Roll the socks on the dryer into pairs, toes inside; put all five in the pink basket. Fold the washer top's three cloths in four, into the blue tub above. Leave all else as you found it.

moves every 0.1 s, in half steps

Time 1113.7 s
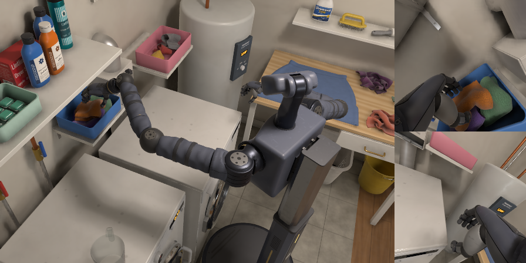C545 R584810625476597508441479578042t515519624i521575625m504575625r487576622l473578609e686782576 L401771558469595502592531474052t515487624i521420625m504419625r487419621l472417609e473747479

L517474485500502504500
L517476485502504504500
L515478485502504504500
L513484489
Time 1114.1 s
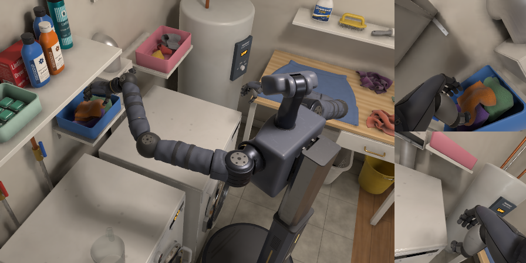C545 R584810624476597508441479578042t515519624i521575625m504575625r487576622l473578609e686782576 L405766555466594504590534472052t515487624i521420625m504419625r487419621l472417609e470746472

L511488491500500502500
hold
hold
hold
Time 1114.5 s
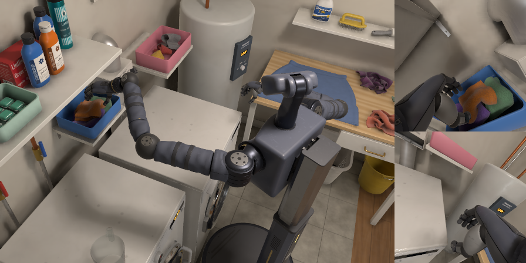C545 R584810624476597508441479578042t515519624i521575625m504575625r487576622l473578609e686782576 L406765554465594504590534472052t515487624i521420625m504419625r487419621l472417609e470746470

L498506504498500498500t500497500i500501500m500501500r500503500l500503500
L495510508498498496500t500493500i500504500m500502500r500505500l500505500
L493514513500494494500t500495500i500505500m500505500r500505500
L491518515500492494500t500495500i500505500m500505500r500505500l500505500
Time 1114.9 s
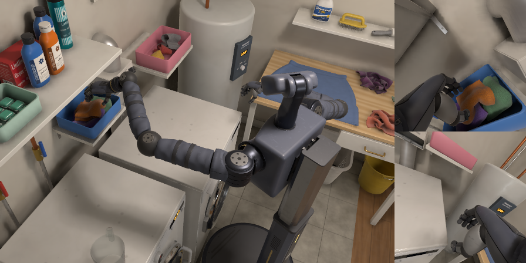C545 R584810624476597508441479578042t515519624i521575625m504575625r487576622l473578609e686782576 L404767556469595502592531475043t515482624i521424625m504423625r488424622l472422609e471746474

L489522515497494492500t500497500i500505500m500505500r500504500
L489524515497494492500t500499500i500501500m500501500r500505500l500505500
L493522513498494494500t500494499i500503499m500502499r500504500l500504500
L495520508498496494500t500499500i500501500m500502500
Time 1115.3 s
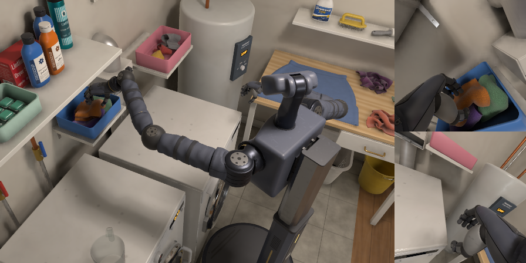C545 R584810624476597508441479578042t515519624i521575625m504575625r487576622l473578609e686782576 L403772559474597499594525478035t515477624i521428625m504426625r488430622l472427609e474746482

L496520504500496494500t500497500i500503500
L498520504500498496500m500502500
L498522502500498496500t500498500i500501500m500501500r500502500l500503500
L500522502500498496500t500493499i500503500m500502500r500503500
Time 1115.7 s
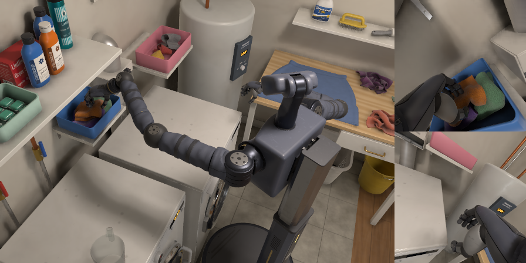C545 R584810624476597508441479578042t515519624i521575625m504575625r487576622l473578609e686782576 L402777560478597498596521480032t515476624i521430625m504428625r488431622l472430609e476747485

L498520502t500489498i500505499m500503499r500503500l500503500
L498518502500500498500t501489498i500505499m500503499r500503500l500502500
L500514500500500496500t500494498i500504499m500503499r500503500l500503500
L500508500t500499500i500501500m500502500r500503500
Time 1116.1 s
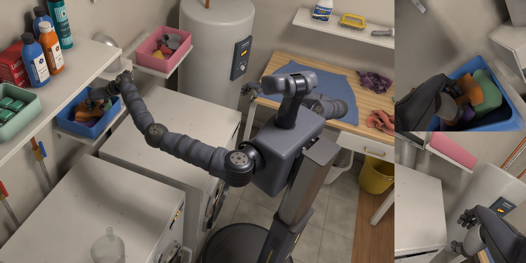C545 R584810624476597508441479578042t515519624i521575625m504575625r487576622l473578609e686782576 L402781560480598498596519480017t516465622i521434624m504431624r488435622l472433609e476748487

L500504500t499503501l501502500
Lt499504502i500499501
Lr500501500l500501500
Lr500502500l500502500
Lm500501501
Lr500502500l500502500
Lt500501500r500502500
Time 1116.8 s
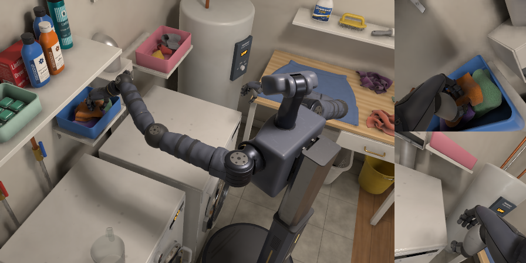C545 R584810624476597508441479578042t515519624i521575625m504575625r487576622l473578609e686782576 L402781560480598498596519480021t515470624i521434625m504432625r487437622l472436609e476748487

L500494500i500501500m500501500
L500488498500500502500
L500480498500500504500m500501500
L502474498500502506500
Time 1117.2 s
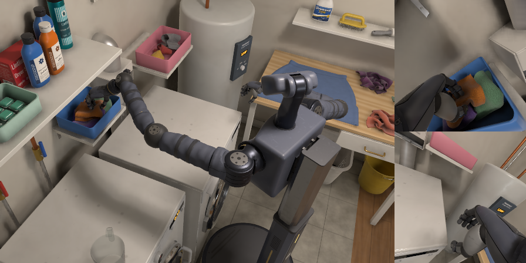C545 R584810624476597508441479578042t515519624i521575625m504575625r487576622l473578609e686782576 L402778560478597498596521480022t515471624i521435625m504433625r488438622l472437609e476748486

L502472496500502506500
L502474494500502506500
L507474491502504506500t500501500i500498500m500499500r500498500l500498500e486490471
L511474485503506508500t500503500i500497500m500498500r500494500l500494500
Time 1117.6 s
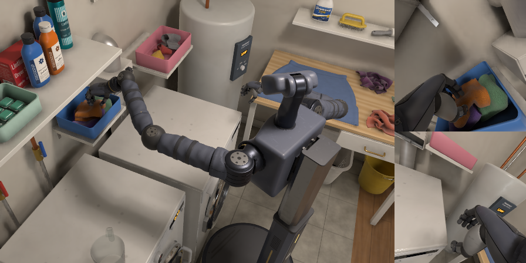C545 R584810625476597508441479578042t515519624i521575625m504575625r487576622l473578609e686781576 L403771558473596499594527478023t515471624i521434625m504433625r488438622l472436609e474746482

L512474479503508510500t500508500i500493500m500494500r500490500l500490500
L514478477503510510500t500505500i500497500m500497500r500493500l500493500
L514480479503508508500t500507500i500494500m500495500r500492500l500492500
L513486483502506506500t500504500
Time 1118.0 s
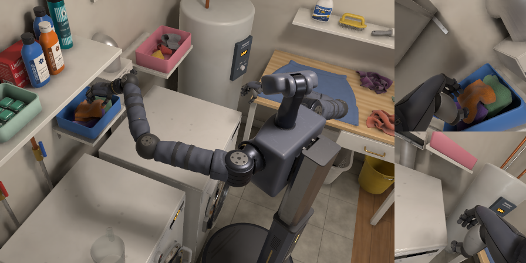C545 R584810624476597508441479578042t515519624i521575625m504575625r487576622l473578609e686781576 L406766554466594503590534473036t515479624i521428625m504428626r487427622l472425610e470746471

L507492491
hold
hold
hold
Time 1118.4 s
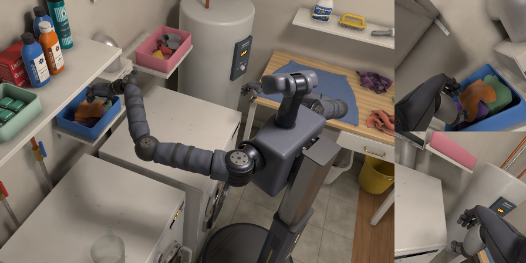C545 R584810624476597508441479578042t515519624i521575625m504575625r487576622l473578609e686781576 L407766553465594504590534472039t515480624i521426625m504426626r487425622l472423609e469746468

L515500491t500504500i500497500m500496500r500497500l500497500
L533500480500502502500r500496500l500496500
L548500470500504504500t500506500i500494500m500494500r500494500l500494500
L556502466t500503500i500497500m500497500r500497500l500497500
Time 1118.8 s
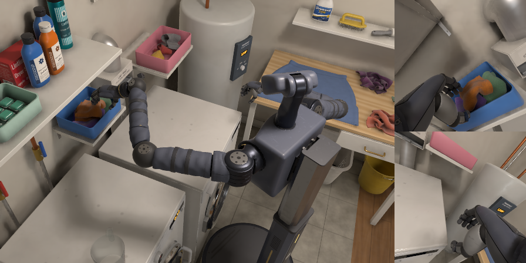C545 R584810624476597508441479578042t515519624i521575625m504575625r487576622l473578609e686781576 L415766549463593505588536470049t515485624i521421625m504421626r487420622l472418610e468748462

L560504465502504502500t500506500i500494500m500494500r500494500l501496500e492502452
L562504467502504502500t500503500i500497500m500497500r500497500l500497500
L562508465500504502500t500506500i500494500m500494500r500494500l501496500
L562516465500504502500t501503500i500497500m500497500r500497500l500497500
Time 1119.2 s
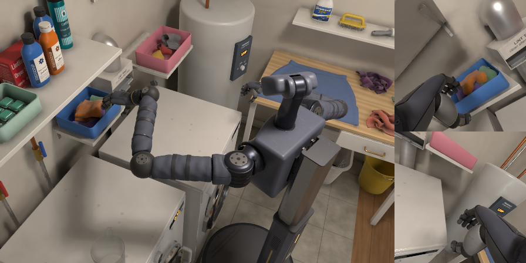C545 R584810624476597508441479578042t515519624i521575625m504575625r487576622l473578609e686782577 L428768541461592507586539468060t514490624i521415625m504415626r487415622l473413610e467749451

L565528461502504500500t501506500i500494500m500494500r500494500l500495499
L567536461502504500500t500503500i500497500m500497500r500497500l500497499
L567544461502506500500t500506500i500495500m500495500r500495500l500495498e505516458
L565548463502506500500t500504500l500497499e505510456
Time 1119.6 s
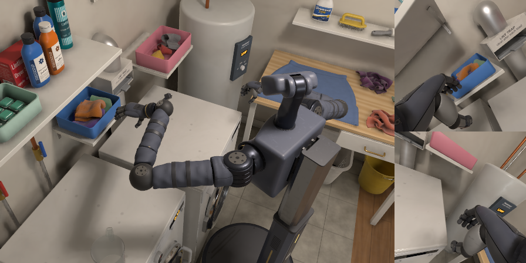C545 R584810624476597508441479578042t515519624i521575625m504575625r487576622l473578609e686782576 L443776533461591510585540466070t515496624i521410625m504410626r487410622l472408608e468753441

L560546465502504500500t500506500i500495500m500495500r500495500l500497499e505514464
L552542470502504498500
L540534477502504498500t500505500i500495500m500495500r500495500l500496498
L529524484
